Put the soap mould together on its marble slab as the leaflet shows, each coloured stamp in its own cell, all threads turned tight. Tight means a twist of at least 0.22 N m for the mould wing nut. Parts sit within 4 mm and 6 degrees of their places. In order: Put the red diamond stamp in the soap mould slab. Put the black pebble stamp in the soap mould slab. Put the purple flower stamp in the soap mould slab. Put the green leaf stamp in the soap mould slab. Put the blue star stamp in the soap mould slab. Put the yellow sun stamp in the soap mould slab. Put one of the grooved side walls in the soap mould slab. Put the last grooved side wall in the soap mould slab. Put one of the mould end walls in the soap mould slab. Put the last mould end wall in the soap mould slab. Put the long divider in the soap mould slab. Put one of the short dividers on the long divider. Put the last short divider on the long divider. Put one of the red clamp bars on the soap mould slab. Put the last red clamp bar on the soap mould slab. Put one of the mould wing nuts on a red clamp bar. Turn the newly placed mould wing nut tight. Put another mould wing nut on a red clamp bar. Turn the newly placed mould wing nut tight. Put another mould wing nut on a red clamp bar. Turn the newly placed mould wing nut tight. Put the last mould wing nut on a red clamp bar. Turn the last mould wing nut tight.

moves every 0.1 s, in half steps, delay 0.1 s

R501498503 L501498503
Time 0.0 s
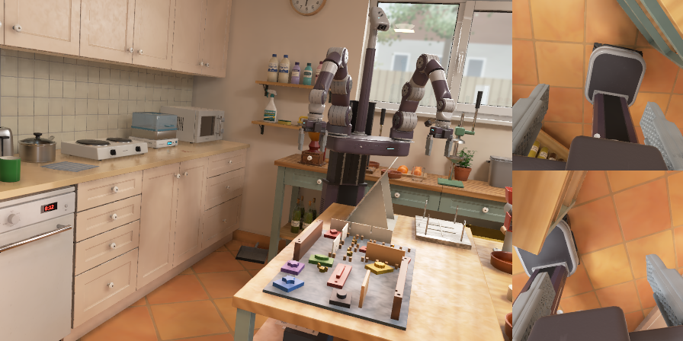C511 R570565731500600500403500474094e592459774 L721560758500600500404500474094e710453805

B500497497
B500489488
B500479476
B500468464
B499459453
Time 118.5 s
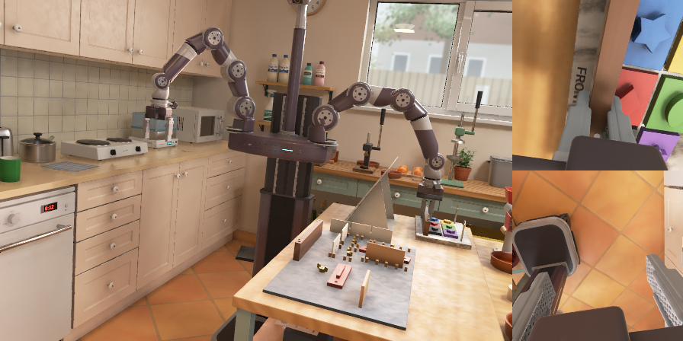C511 R407565694500600501407500537094e451459714 L684616673501600499595499468018e644501681

L490500506501502503500
L489500508
L486500509
L483500511
L477500513
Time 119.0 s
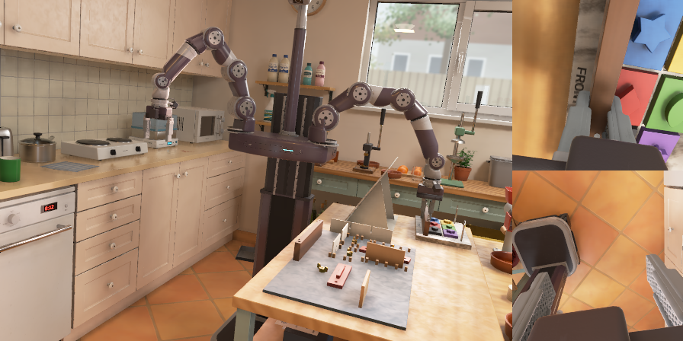C511 R408565693500600501407499537094e451459714 L684616673501600499595499467018e644501682

L475502514501504503500
L471502516
L469502515
L469502515500502504500
L470504513
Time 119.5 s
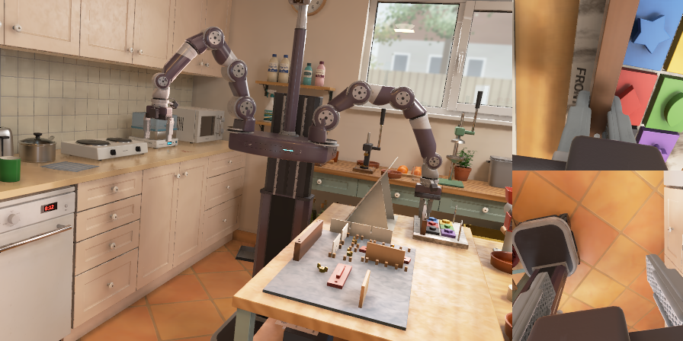C511 R408565693500600501407499537094e451459714 L682615674502600500594498465018e643499682

L470504513500500504500
L472504514500500504500
L469504515
L469504515
hold
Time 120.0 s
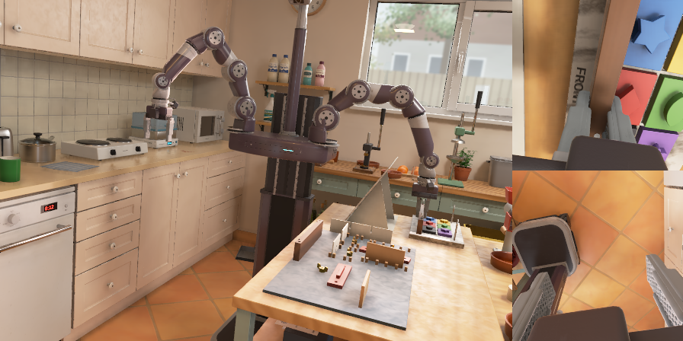C511 R408565693500600501407499537094e451459714 L680615676502600499593498464018e642498683

hold
hold
L480504507
L477504508
L474504511
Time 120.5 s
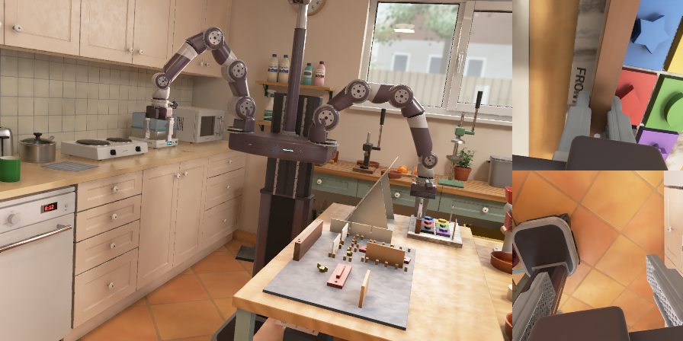C511 R408565693500600501407499537094e451459714 L679615676502600499593498464018e642498683

L473504513
L474504511
hold
L480504507
L485504506
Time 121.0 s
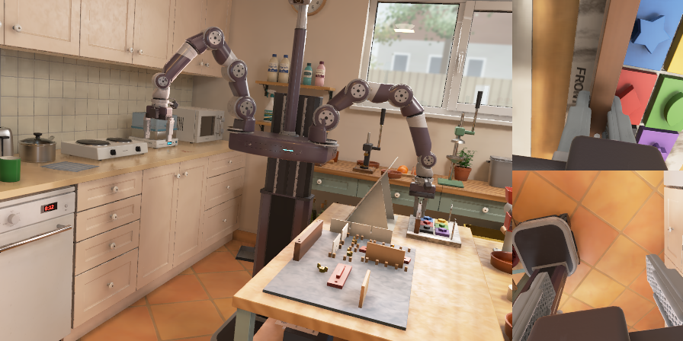C511 R408565693500600501407499537094e451459714 L678615676502600499593498464018e642497683

L491504504
L494504503
L495504502
hold
hold
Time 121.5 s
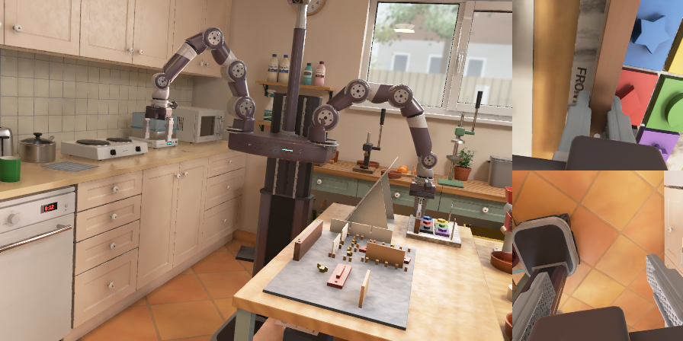C511 R407565694500600501407500537094e451459714 L678615676501600499593499464018e642498683

hold
L502498501500500500500
hold
hold
hold
L502500501500500500510
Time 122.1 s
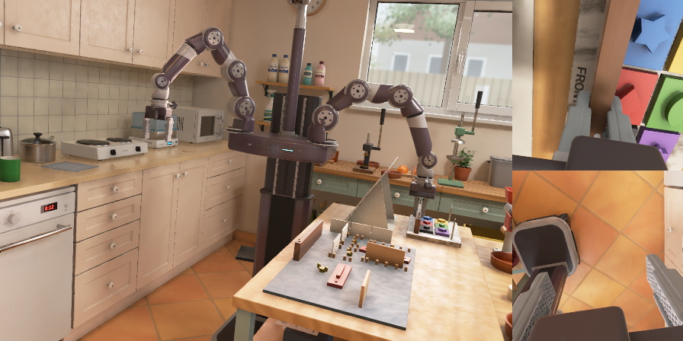C511 R407565694500600501407500537094e451459714 L678615676501600499593499464017e642498683

hold
hold
hold
hold
L501496503
L498488504
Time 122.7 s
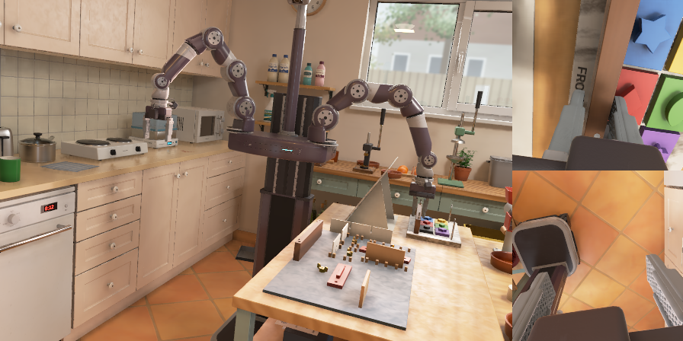C511 R407565694500600501407500537094e451459714 L678615676501600499593499464027e642497683

L501470503
L506454501
L526454503
L545466506
L568488509500500500500
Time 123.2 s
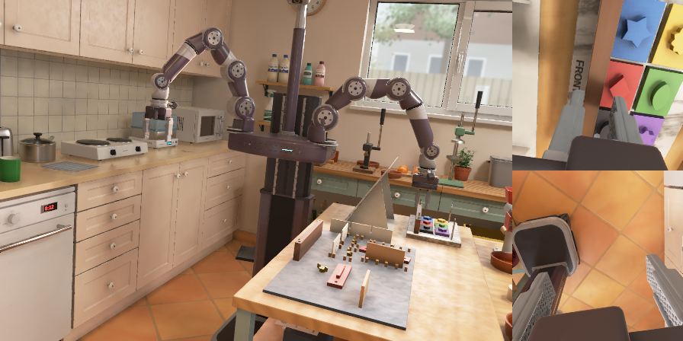C511 R407565694500600501407500537094e451459714 L682604677501600499593499464027e641492684

L586506513499500497473
L592520511
L595528506499500497500
L591534504
L587538504499500497500
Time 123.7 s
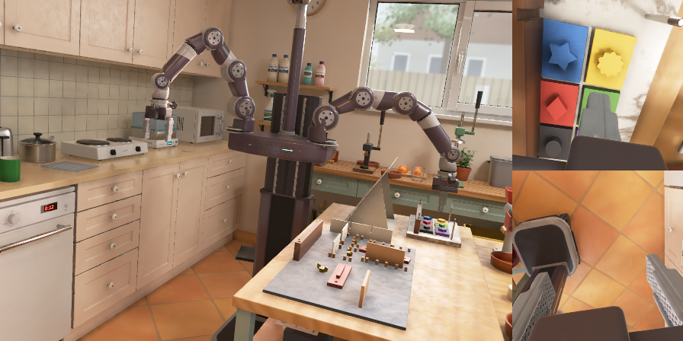C511 R407565694500600501407500537094e451459714 L704608679502600498593498464000e649504686

L569544503498500495500
L545548501
L524544502
L510540503
L504530502
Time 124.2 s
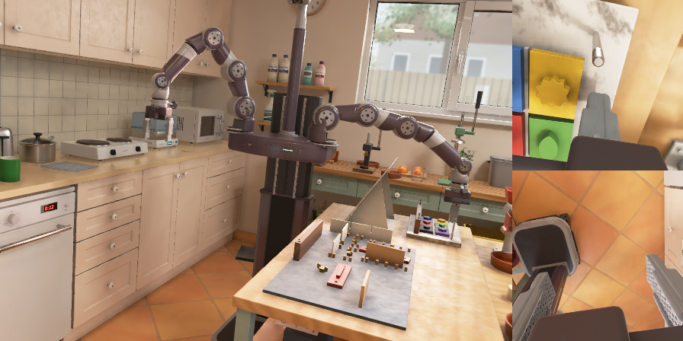C511 R407565694500600501407500537094e451459714 L716621680503600498593496464000e654530687

L502516501
L503508499
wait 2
L502500501
hold
L497500505
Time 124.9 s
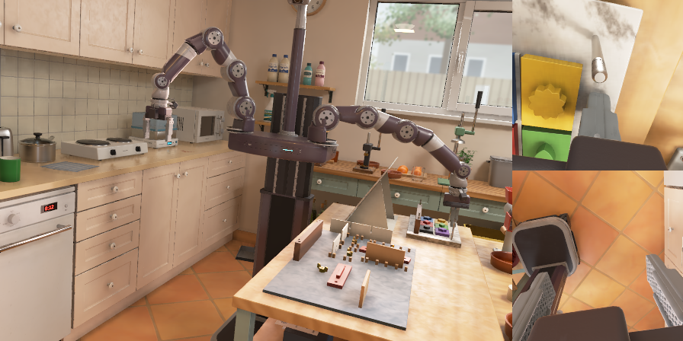C511 R407565694500600501407500537094e451459714 L716623680504600498593495464000e654531687

L493500510
L493498510
L492500507
hold
hold
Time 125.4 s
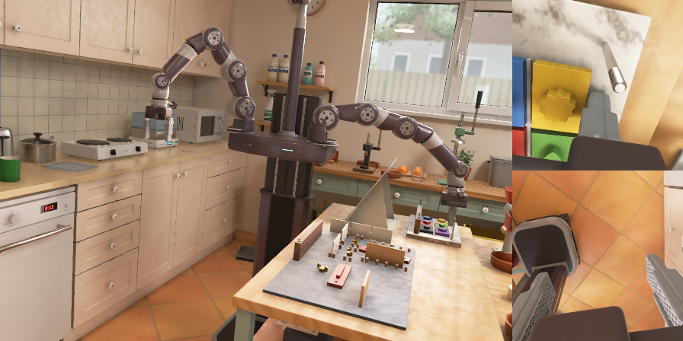C511 R407565694500600501407500537094e451459714 L714622681504600498593495464000e654527688

hold
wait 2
L501502498
hold
hold
L500500500501500503500
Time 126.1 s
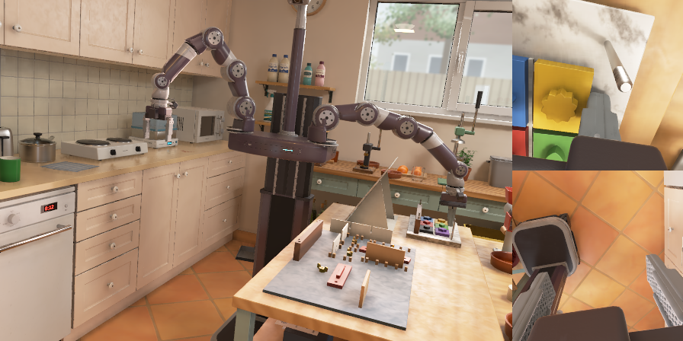C511 R407565694500600501407500537094e451459714 L714623681504600498593495464000e654528688

L499500502
hold
hold
L506500494
L508500481
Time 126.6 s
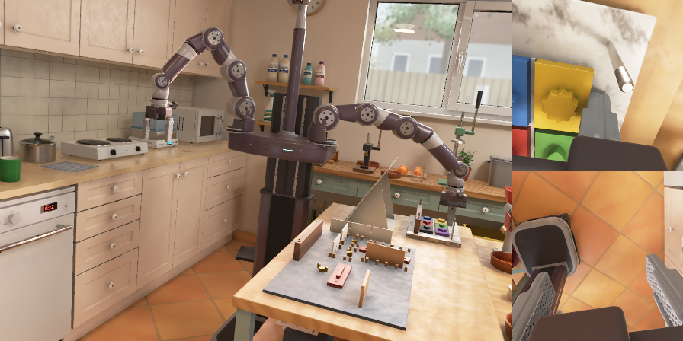C511 R407565694500600501407500537094e451459714 L713623681503600498593496464000e654528688

L499500461
L485500444
L477500438
L475500441
L481502460
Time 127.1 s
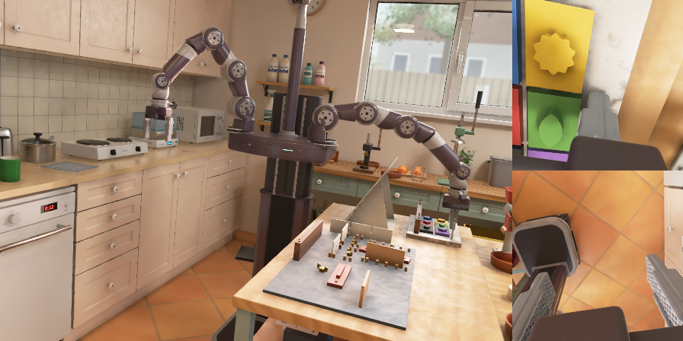C511 R407565694500600501407500537094e451459714 L710622668503600498593496464000e653527681

L487502482
L491500495
L495500502
L498500504
hold
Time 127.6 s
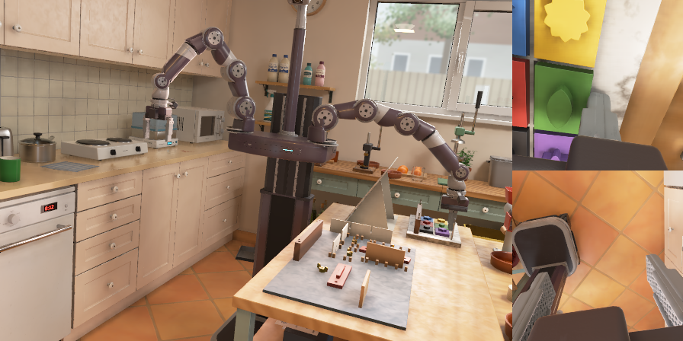C511 R407565694500600501407500537094e451459714 L707623664503600498593496464000e651523678

hold
hold
L504502493
L506502481501502498500
L498500462
L485500444
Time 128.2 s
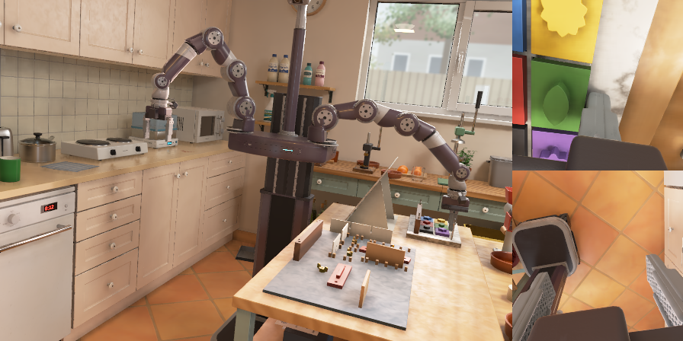C511 R407565694500600501407500537094e451459714 L707623661504600499593496463000e651524675

L478500436
L476500439
L481500460
L485502481
L490502497
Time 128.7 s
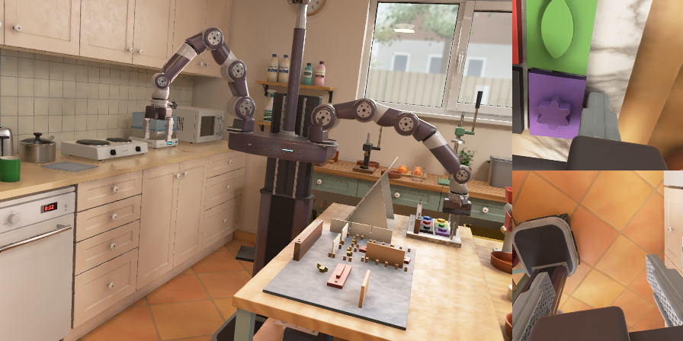C511 R407565694500600501407500537094e451459714 L701623647504600499593496463000e648523668

L494500503
hold
hold
hold
L502486501
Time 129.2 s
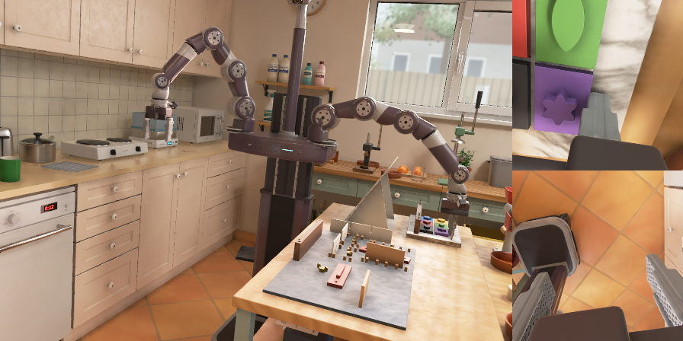C511 R407565694500600501407500537094e451459714 L700623647504600499593496463000e648521668

L500466500
L500440500
L499422502
L489418494499508502500
L471428482501518503532
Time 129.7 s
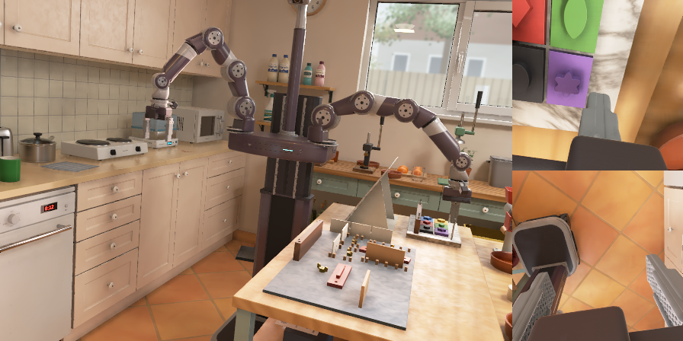C511 R407565694500600501407500537094e451459714 L699606647504600498592495461000e645507668

L443450462503536504500
L414474444503554506500
L397490433503566506500
L388498430502572505500
L382502432501576503500
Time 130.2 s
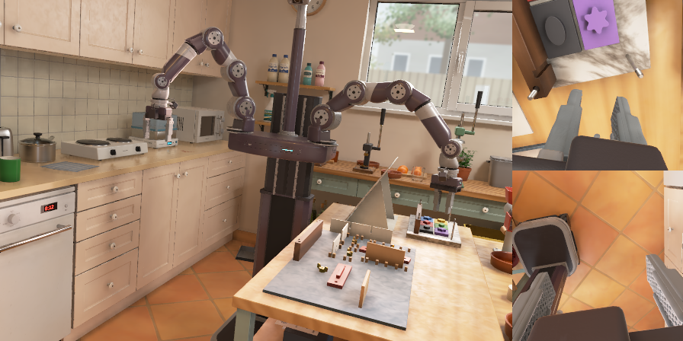C511 R407565694500600501407500537094e451459714 L676599631501600499561499421032e633493659

L381502434501576503500
L380500435501576503500
L379500437499578502500
L377500441499580502500
L377500442501580503500
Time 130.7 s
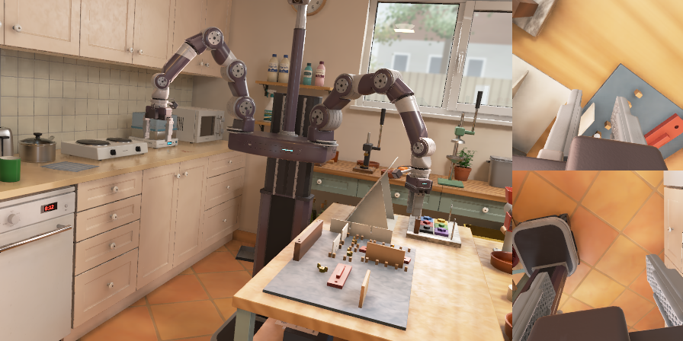C511 R407565694500600501407500537094e451459714 L642599613502600499492499400032e615486647

L377502445501578503500
L376500447501580503500
L374500450500582504500
L374500452500582504500
L372500456499582502500
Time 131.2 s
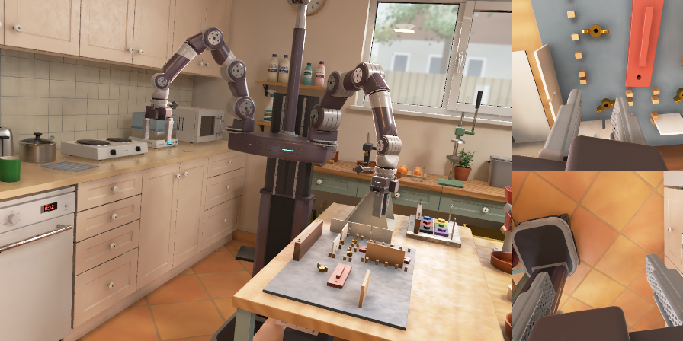C511 R407565694500600501407500537094e451459714 L608599598501600500426500433032e595485638

L371500457499582502500
L371500462501584503500
L370500466501584503500
L374504473498582504500
L383510477498576504500
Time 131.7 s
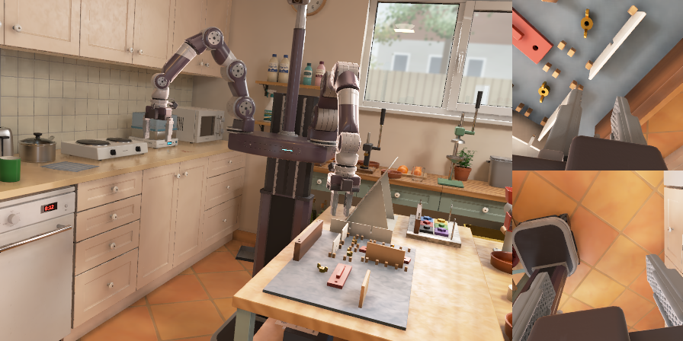C511 R407565694500600501407500537094e451459714 L572599588500600499400500505032e573487633

L411524484499558502500
L441538491499538502500
L471542495501520503500
L492534498
L502518501
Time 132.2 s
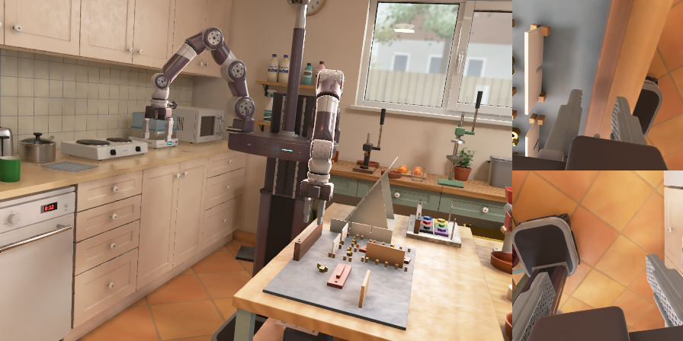C511 R407565694500600501407500537094e451459714 L557607585500600500407500536032e565494629

hold
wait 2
L502500501
hold
L501498503
hold
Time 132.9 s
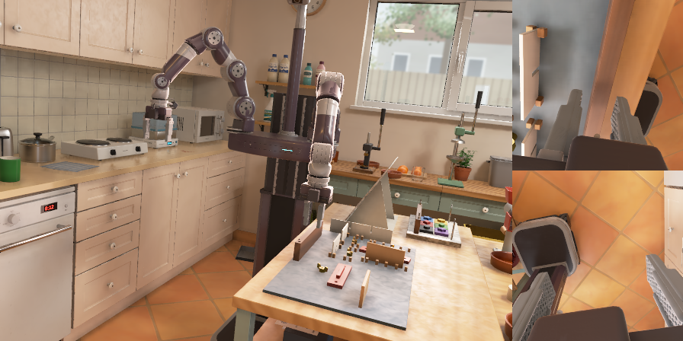C511 R407565694500600501407500537094e451459714 L557609586499600500407500536032e565496629

hold
hold
L504506502
L501516503
L500526504
L501530503500502500500
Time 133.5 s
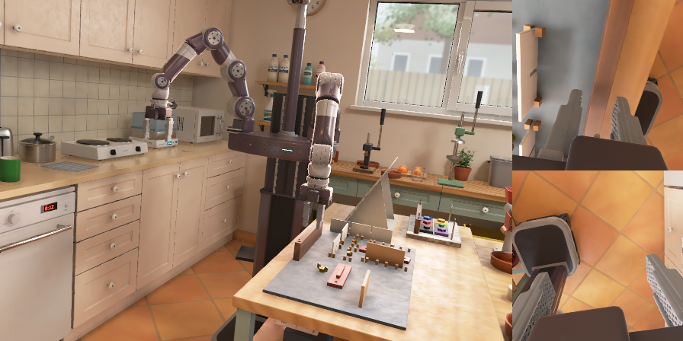C511 R407565694500600501407500537094e451459714 L557610586499600500407500536032e564497628

L502530501
L502526501
L501518503
L502510501
hold
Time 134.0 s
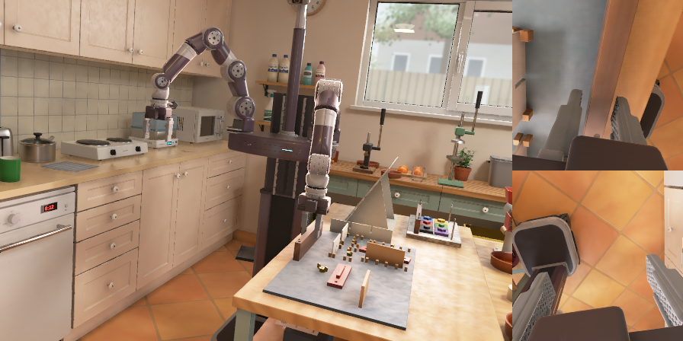C511 R407565694500600501407500537094e451459714 L557618586500600500407500537032e564504626

hold
hold
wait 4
L502498501500500500468
hold
hold
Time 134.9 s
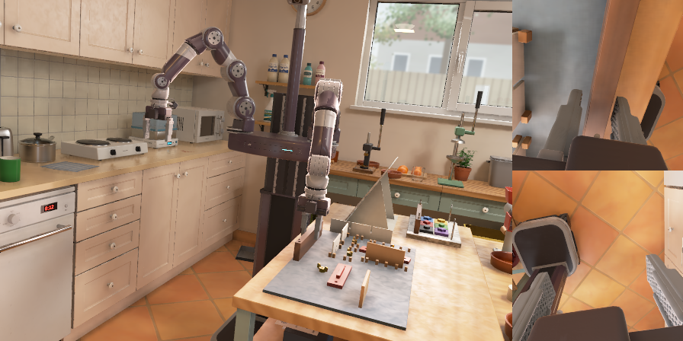C511 R407565694500600501407500537094e451459714 L557619586500600500407500537018e564504626

hold
L504490502
L504478502
L504456502
L504430502
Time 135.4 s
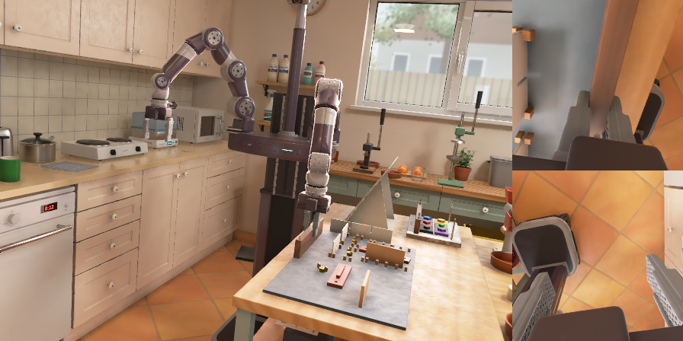C511 R407565694500600501407500537094e451459714 L557614586500600499407500537017e564500627

L504412500500500500500
L507408499
L525420495
L552440487
L581464480
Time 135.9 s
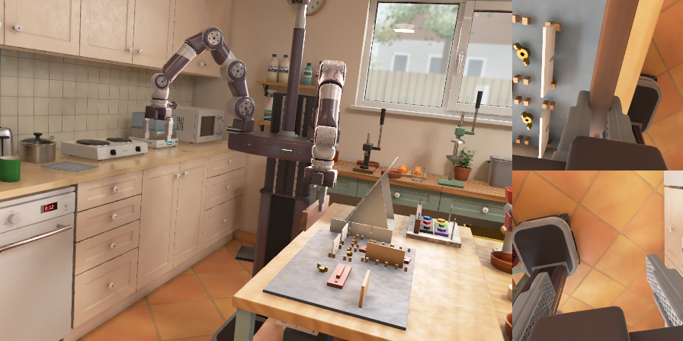C511 R407565694500600501407500537094e451459714 L562593585499600499407500537017e569485634

L608484477
L625496483
L633498494
L632498508
L632498517
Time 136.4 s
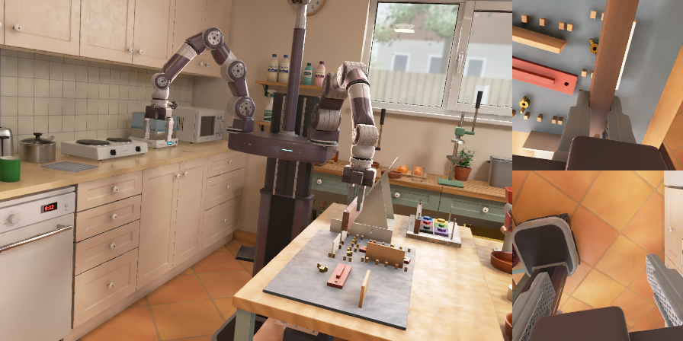C511 R407565694500600501407500537094e451459714 L595591582499600499407499537017e587486633

L632498526
L629498535
L627500543
L623500550
L618500559
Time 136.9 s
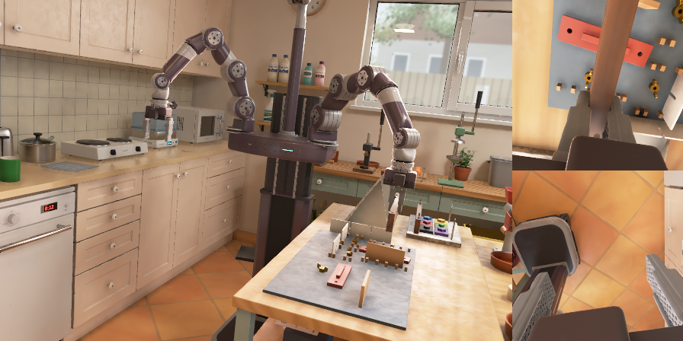C511 R407565694500600501407500537094e451459714 L629591592499600499407499537017e606487639

L616498567
L613498572
L609500577
L607500580
L605500584501498498500
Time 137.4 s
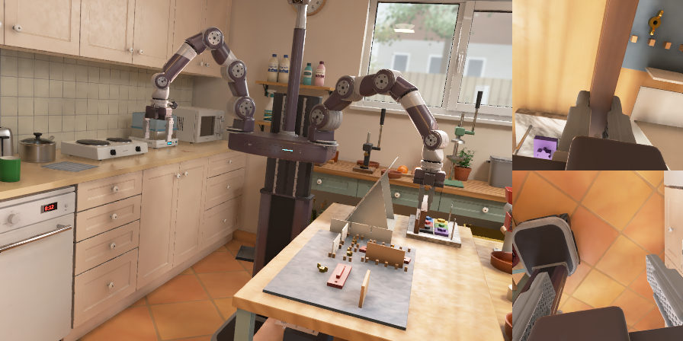C511 R407565694500600501407500537094e451459714 L656591609499600499407500537017e619488647

L600500588
L598500592
L594500596
L593500598
L589500600
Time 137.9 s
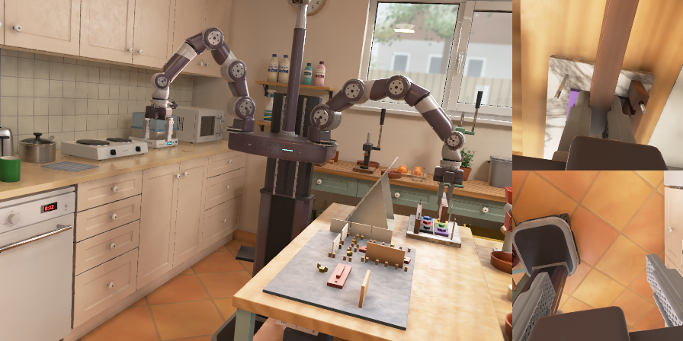C511 R407565694500600501407500537094e451459714 L685591636500600498407500536017e636492663

L585500603
L582502601
L574506595
L557508576
L535510549
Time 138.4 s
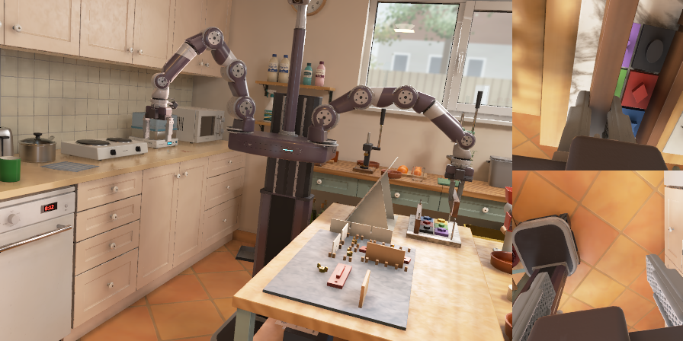C511 R407565694500600501407500537094e451459714 L705592662500600498407500536017e647500677

L518508526
L509504509
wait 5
L502500501
hold
hold
L501502498
